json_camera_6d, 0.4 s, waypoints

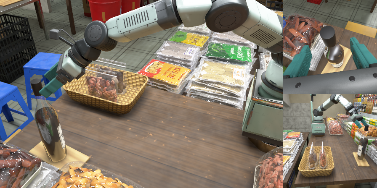R -281 -31 766, -77 57 28, -15 -59 80, 80. Camera 757, 0 -81 -59
{"arm": {"position": [-0.281, -0.031, 0.766], "rotation": [-0.622, -0.571, -0.536, -0.147, -0.587, 0.796], "gripper": 0.080}}

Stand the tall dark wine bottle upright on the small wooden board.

{"arm": {"position": [-0.223, -0.081, 0.739], "rotation": [-0.628, -0.567, -0.533, -0.146, -0.586, 0.797], "gripper": 0.094}}
